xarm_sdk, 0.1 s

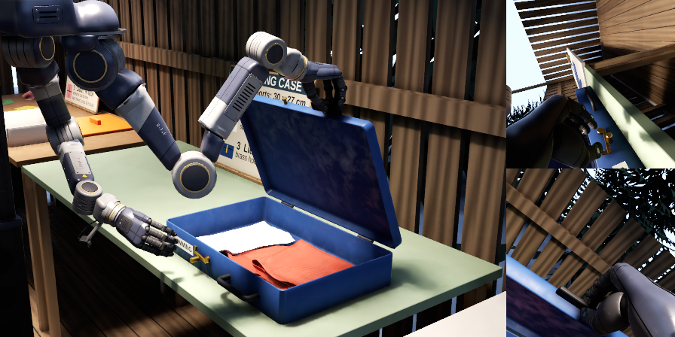R 582 -352 433, 42 0 -91, 91 0 42, 2, tips 15 34 124, 21 51 125, 4 52 125, -12 52 121, -27 49 110. L 266 -124 81, 84 -23 -50, 27 96 0, 21, tips 15 -29 124, 21 -65 126, 4 -65 125, -13 -65 122, -28 -68 109. Base. Camera -431 -1454 716, 56 78 -28, 81 -59 -1
right.set_servo_cartesian([582.1, -351.6, 433.5, 155.2, 0.2, 89.7])
right.set_gripper_position(21)
right.move_thumb(15.5, 34.2, 123.8)
right.move_index(20.7, 51.4, 125.0)
right.move_middle(4.2, 51.8, 124.8)
right.move_ring(-12.5, 51.8, 121.5)
right.move_little(-27.1, 49.3, 109.6)
left.set_servo_cartesian([266.2, -124.2, 80.6, 179.7, 60.1, 164.1])
left.set_gripper_position(188)
left.move_thumb(15.2, -28.8, 124.1)
left.move_index(21.2, -64.9, 125.8)
left.move_middle(4.2, -65.2, 125.4)
left.move_ring(-12.7, -65.5, 121.6)
left.move_little(-27.6, -67.7, 109.0)
base.move(0.0, 0.0, 0.0)

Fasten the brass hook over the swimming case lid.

right.set_servo_cartesian([556.4, -351.4, 422.0, 152.8, 0.1, 89.7])
right.set_gripper_position(0)
right.move_thumb(18.2, 59.7, 112.7)
right.move_index(20.1, 37.7, 118.0)
right.move_middle(4.6, 45.8, 121.8)
right.move_ring(-11.4, 47.0, 119.4)
right.move_little(-27.0, 49.3, 109.6)
left.set_servo_cartesian([266.4, -124.4, 80.6, 179.8, 60.1, 164.2])
left.set_gripper_position(189)
left.move_thumb(15.3, -28.6, 124.2)
left.move_index(21.6, -64.8, 125.0)
left.move_middle(4.3, -65.7, 124.9)
left.move_ring(-12.7, -65.7, 121.6)
left.move_little(-27.5, -67.8, 109.0)
base.move(-0.2, 0.1, 0.0)
